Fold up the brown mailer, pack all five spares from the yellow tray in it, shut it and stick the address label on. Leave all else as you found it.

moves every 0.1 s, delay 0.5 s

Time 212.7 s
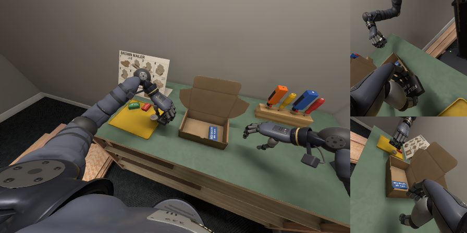C549 R584614313489598513436483575049t515514624i521579625m504579626r488579621l473582609e623599219 L488616348502600498415503552044t516483624i521424625m504424625r487424622l472427609e411593316 E519549

L553506497501492499500
L550516497501492500500
L537517497501494500500
L517509498
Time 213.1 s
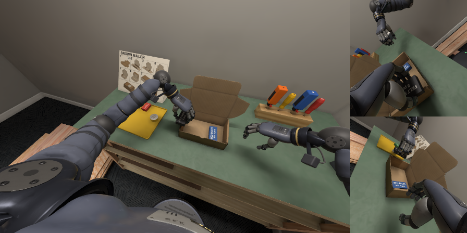C549 R584614313489598513436483575049t515514624i521579625m504579626r488579621l473582609e623599219 L512616347502600498409503542044t515483624i521424625m504424625r488424621l472427609e426596321 E519549

L503502500500499499500
hold
hold
hold
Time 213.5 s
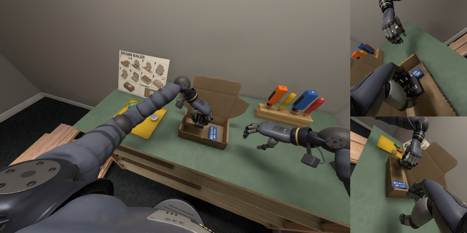C549 R584614313489598513436483575049t515514624i521579625m504579626r488579621l473582609e622599219 L534621345502600499405503531044t515483624i521424625m504424625r488424621l472427609e443598323 E519549

L501513500
L501526501
L501531500500499500500
L500530500
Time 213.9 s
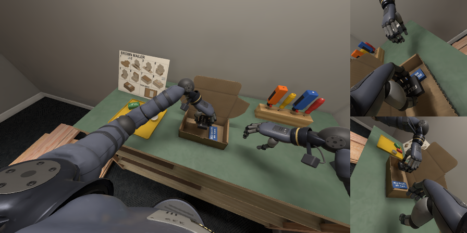C549 R584614313489598513436483575049t515514624i521579625m504579626r488579621l473582609e623599219 L537622345503600499404503529044t515483624i521424625m504424625r488424621l472427609e446599322 E519549

L500530500
L500529500
L500521499
L499513500
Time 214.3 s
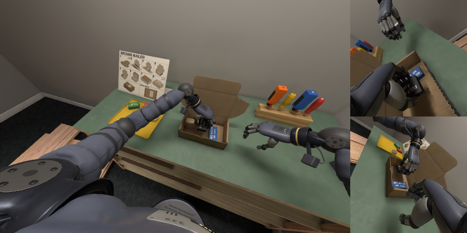C549 R584614313489598513436482575049t515514624i521579625m504579626r488579621l473582609e622599219 L537629345503600499404503529044t515483624i521424625m504424625r488424621l472427609e446601321 E519549

L499506500
hold
hold
hold
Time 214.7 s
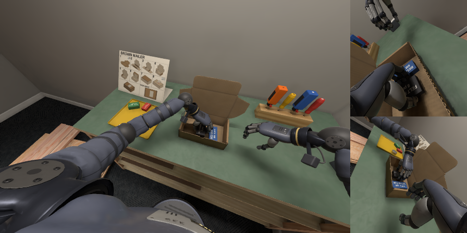C549 R584614313489598513436482575049t515514624i521579625m504579626r488579621l473582609e622599219 L537642345503600499404503529044t515483624i521424625m504424625r488424621l472427609e446606317 E519549

Lt500489498i499506499m501503499r500501500
Lt500499500i500500501m500500501r500500501
Lt500501500i500498500m500498500r500498500l500498500
Lt500502500i500497500m500497500r500497500l500497500
Lt500503500i500496500m500496500r500496499l500495500
L501500500t500505500i500495500m500494500r500495500l500491500
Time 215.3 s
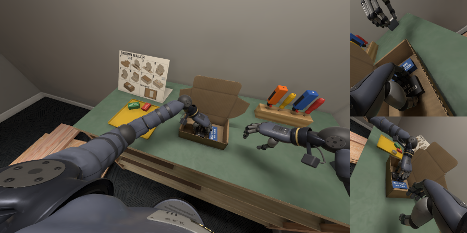C549 R584614313489598513436482575049t515514624i521579625m504579626r488579621l473582609e623599219 L537644345504600499404504529044t515483624i521425625m503424625r488424621l472427609e446607316 E519549

Lt500503500i500497500m500494500l501493500
Lt500501500m500495500l500495500
L500488500m500496500l500497500
L500467500t500499500
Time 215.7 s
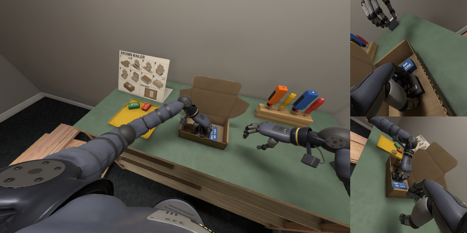C549 R584614313489598513436482575049t515514624i521579625m504579626r488579621l473582609e623599219 L537644345503600499404504529049t515486625i521422626m504423625r488422622l472426609e446607316 E519549

L497452501500499500500m500501500
L491450504500496500500
L480458508500491500500m500502500
L467470513500485500500
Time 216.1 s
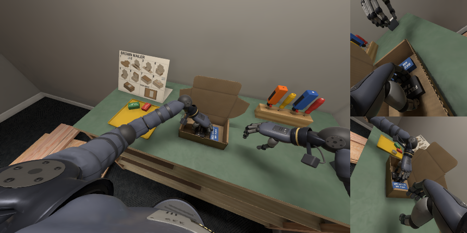C549 R584614313489598513436482575049t515514624i521579625m504579626r488579621l473582609e623599219 L537644345503600499404503529057t515490625i521418626m504417625r488418622l473417609e446607316 E519549

L457482518500480500500
L453493520499478500500
L452499520499478500500
L452500520500477501500
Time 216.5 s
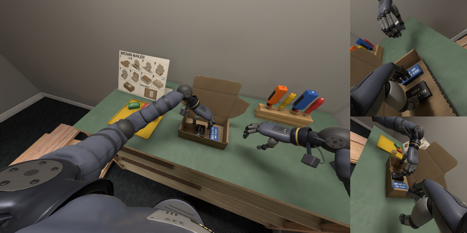C549 R584614313488598513436482575049t515514624i521579625m504579626r488579621l473582609e622599219 L535626346504600499404504526057t515489625i521418626m504416626r488417622l472415609e444601321 E519549

L453500519500477501500
L453500520500478500500
L452500520500478500500
L452500520500477500500
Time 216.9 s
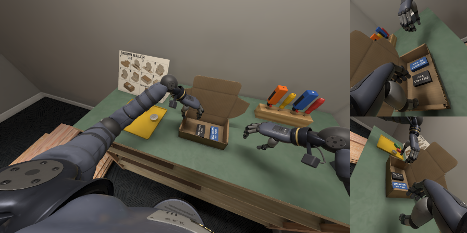C549 R584614313488598513436482575049t515514624i521579625m504579626r488579621l473582609e623599219 L518617353504600500400504499056t515489625i521418626m504417626r488417622l473415609e429600319 E519549

L452502520500477501500
L453506520500478501500
L458516518500480500500
L465529515500483500500
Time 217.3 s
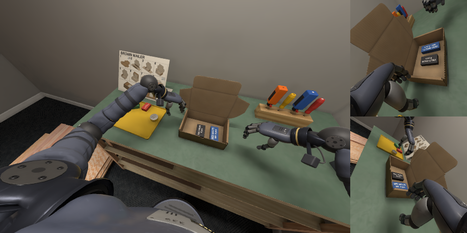C549 R584614313488598513436482575049t515514624i521579625m504579626r488579621l473582609e622599219 L497618362503600501406504465056t515489625i521418626m504417626r488417622l473415609e412598313 E519549

L475529510500489501500
L488515504501495501500
hold
hold
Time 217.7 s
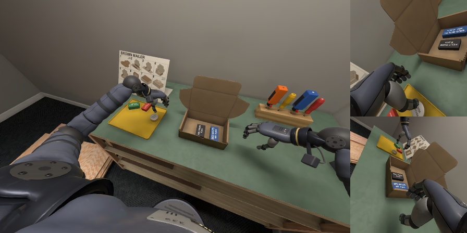C549 R584614313488598513436482575049t515514624i521579625m504579626r488579621l473582609e623599219 L476619371503600502424503435056t515489625i521418626m504417626r488417622l473415609e399595306 E519549

hold
hold
L502512496t500509500i500491500m500492500r500491500l500495500
L504524493t500511500i500489500m500490500r500489500l500492499
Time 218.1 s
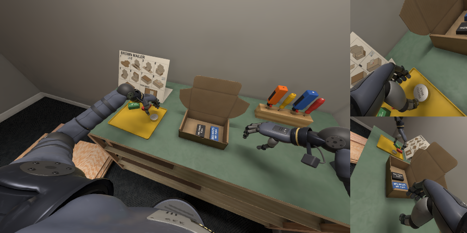C549 R584614313489598513436483575049t515514624i521579625m504579626r488579621l473582609e623599219 L465628375502600503436503423056t515489625i521418626m504417626r488417622l473415609e394596300 E519549

L503530494
L501529498l500495498
L500523500l500497499
L500515500
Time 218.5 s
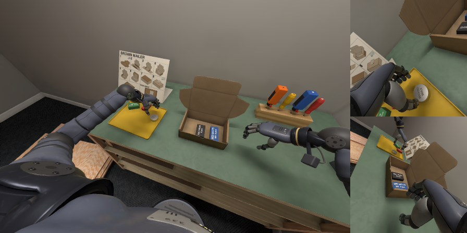C549 R584614313489598513436482575049t515514624i521579625m504579626r488579621l473582609e623599219 L465628375502600503436504423056t515489625i521418626m504417626r488417622l473415609e394596300 E519549

L500507500
hold
hold
Lt500496500i500502500m500504500r500504500l500504501
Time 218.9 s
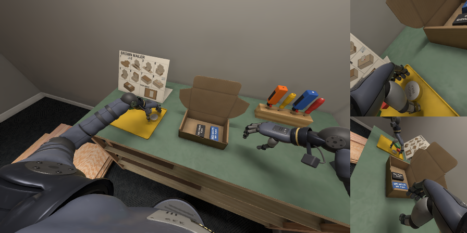C549 R584614313489598513436482575049t515514624i521579625m504579626r488579621l473582609e623599219 L467640373502600503436503423077t515499625i521407626m504407626r488407622l472407608e395600297 E519549

Li500503500m500505500r500505500l500504502
Lt500496500i500503500m500505500r500505500l500503501
Lt500496500i500503500m500505500r500505500l500508501
Lt500496500i500503500m500505500r500505500l500507501
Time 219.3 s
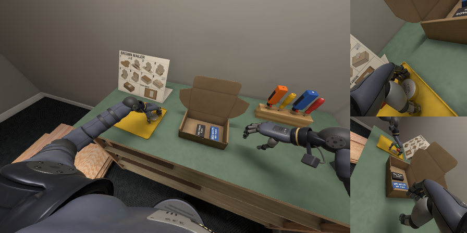C549 R584614313489598513436482575049t515514624i521579625m504579626r488579621l473582609e623599219 L467644373502600503436504423078t515500625i521407626m504407626r488407622l472405607e395601296 E519549

Lt500496500i500503500m500505500r500505500l500506500
Lt500496500i500503500m500505500r500505500l500505500
Lt500496500i500503500m500505500r500505500l500505500
Lt500496500i500504500m500505500r500505500l500505500
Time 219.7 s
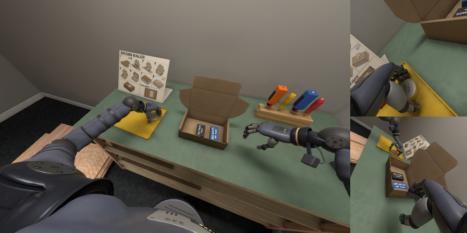C549 R584614313489598513436482575049t515514624i521579625m504579626r488579621l473582609e623599219 L467644373502600503436504423070t515496625i521410626m504412626r488412622l473409609e395601296 E519549

Lt500496500i500504500m500506500r500505500l500505500
Lt500496500i500504500m500506500r500505500l500505500
Lt499500500i500504500m500501500r500505500l500505500
Li500505500r500505500l500505500
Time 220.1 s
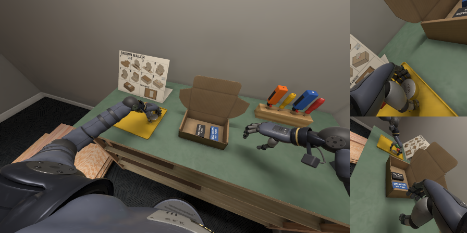C549 R584614313489598513436482575049t515514624i521579625m504579626r488579621l473582609e623599219 L467644373502600503436504423060t515491625i521414626m504419626r488418622l473419609e395601296 E519549

Li500505500r500505500l500505500
Li500505500r500505500l500505500
Li500506500r500505500l500505500
L500496500i500506500r500505500l500505500
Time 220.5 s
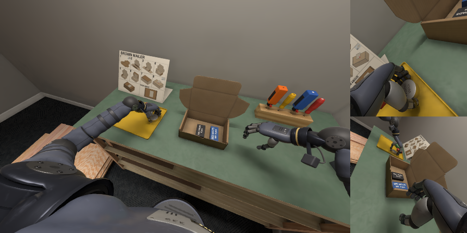C549 R584614313489598513436482575049t515514624i521579625m504579626r488579621l473582609e623599219 L467644373502600503436504423052t516488625i521419626m504423626r488425622l473425609e395601296 E519549

L500477500t500499500i500506500r500500499l500505500
L502457499t501489499i500504499m500503499r500499500l500495500
L509449497t501480498i500506498m500505499r500498500
L519451494t502474496i500510497m501506498r500503499
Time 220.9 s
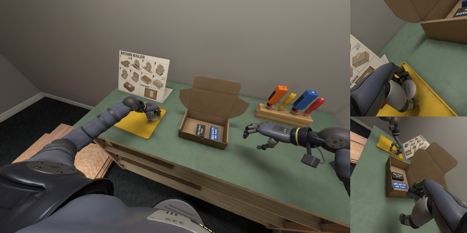C549 R584614313489598513436482575049t515514624i521579625m504579626r488579621l473582609e623599219 L467644373502600503436504423050t515489625i521425626m504423626r488431622l473432609e395601296 E519549

L531461491499501500500t501477496
L541473489499502500500t501477496i499514497m500509498r500505499l499502500
L547486487500502500500
L550495485500502500500t500477496
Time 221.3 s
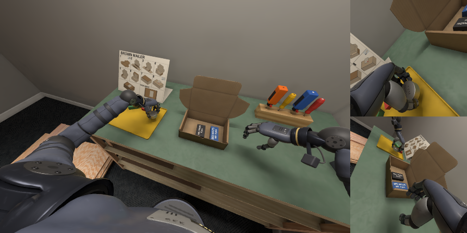C549 R584614313489598513436483575049t515514624i521579625m504579626r488579621l473582609e623599219 L468632373502600503436504423047t515488624i521428626m504424625r488431622l473433609e394598298 E519549

L552499485500502500500
L552500485500502500500
L552501485500502500500
L552502485500502500500
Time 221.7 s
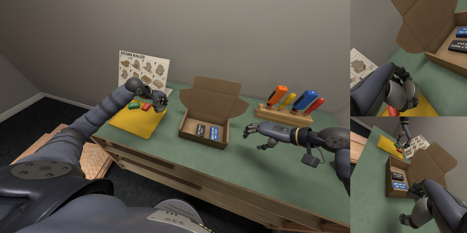C549 R584614313489598513436483575049t515514624i521579625m504579626r488579621l473582609e623599219 L482617369502600503435503424045t516486624i521428625m504424625r487432622l472431609e401597306 E519549

L549510485500502499500
L543518487500502499500
L526513492t499476496i499509498r501506498
L508504497
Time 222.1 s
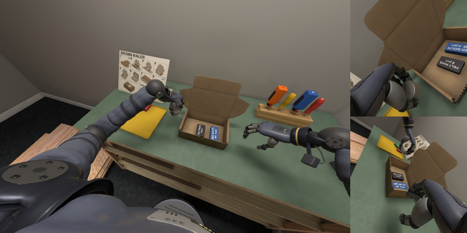C549 R584614313489598513436483575049t515514624i521579625m504579626r488580621l473582609e623599219 L504616362502600503433503426045t516487624i521428625m503425625r487432622l472432609e418602313 E519549

hold
Lt497483498i500506499m501505499r502504499
hold
Lt497483497
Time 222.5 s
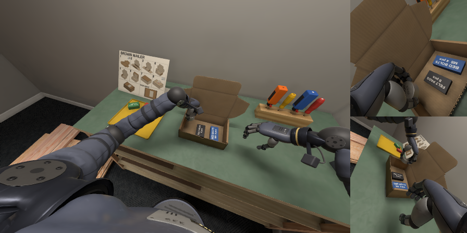C549 R584614313489598513436483575049t515514624i521579625m504579626r488579621l473582609e622599219 L524622356502600502431503428043t516486624i521431625m503425625r487431622l472432609e435606316 E519549

L502506500
L503518499
L502528498e496507493
L501531499
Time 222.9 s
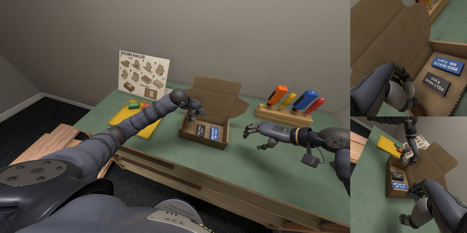C549 R584614313489598513436483575049t515514624i521579625m504579626r488579621l473582609e623599219 L525622356503600502431504428044t515487625i521430625m504425625r487431622l472432609e437607315 E519549

L500530500
L500530500
L500525499
L500517499
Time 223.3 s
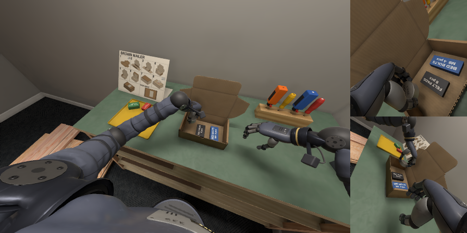C549 R584614313489598513436482575049t515514624i521579625m504579626r488579621l473582609e622599219 L526627356503600502431503428044t515487624i522431625m504425625r488431622l472432609e436608314 E519549

L500509500
hold
L499502500t499480497i499507498m500506499
Lt500478497i499508498m500507499
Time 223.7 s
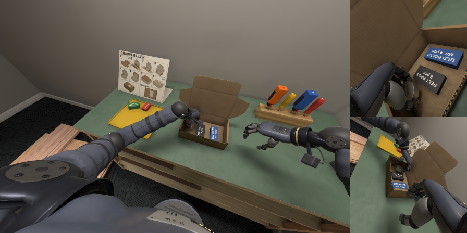C549 R584614313489598513436482575049t515514624i521579625m504579626r488579621l473582609e623599219 L526640356503600502431503428044t515487624i522431625m504425625r488431622l472432609e435612310 E519549

Lt500476496i499509498
Lt500488499i499505499m500504499r500503499
Lt500501500i501500500m501500500r500501500
Lt500502500i500498500m500499500r500499500l500498500
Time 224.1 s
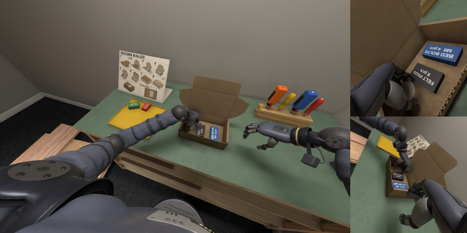C549 R584614313489598513436482575049t515514624i521579625m504579626r488579621l473582609e622599219 L526643356503600503431504428044t515487624i522431625m504425625r488430622l472432609e434613309 E519549

Lt500502500i500497500m500497500r500497500l500497500
Lt500503500i500496500m500496500r500496500l500495500
Lt500506500i500488500m500492500r500488500l500488500
Lt500504500i500488500r500487500l501488500
Lt500499500i499492500r500491500
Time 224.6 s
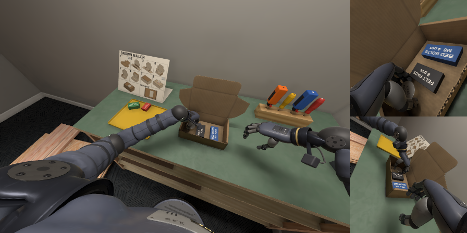C549 R584614313489598513436482575049t515514624i521579625m504579626r488579621l473582609e622599219 L526643356503600503431504428045t515488625i522430625m504425626r487430622l472432609e434613309 E519549

Ll500496500
Ll500496500
L500488500
L500467500
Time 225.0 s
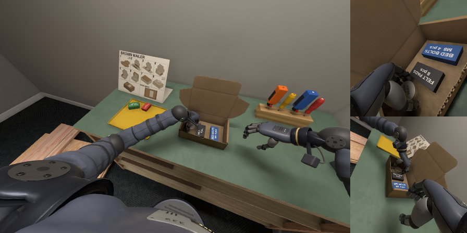C549 R584614313489598513436482575049t515514624i521579625m504579626r488579621l473582609e623599219 L526644356503600502431504428055t515492625i522424626m504420626r487424622l472425609e434613309 E519549

L497453501500499501500
L491451502500498501500
L480458504500495500500
L466469508500491500500
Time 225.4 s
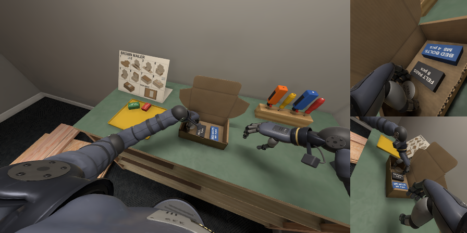C549 R584614313489598513436482575049t515514624i521579625m504579626r488579621l473582609e623599219 L526644356503600502431504428060t515491625i521416626m504416626r487415622l473415609e434613309 E519549

L456482512500489500500
L452493515499488500500
L451499516499487500500
L451500517500487500500
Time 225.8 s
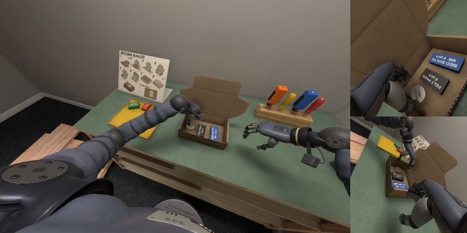C549 R584614313489598513436482575049t515514624i521579625m504579626r488579621l473582609e622599219 L524626356502600503432504427060t515491625i521416626m504416626r487415622l473413609e435608314 E519549

L452500518500487501500e468491491
L452500519500486501500
L452500520500486500500
L453500521500487500500
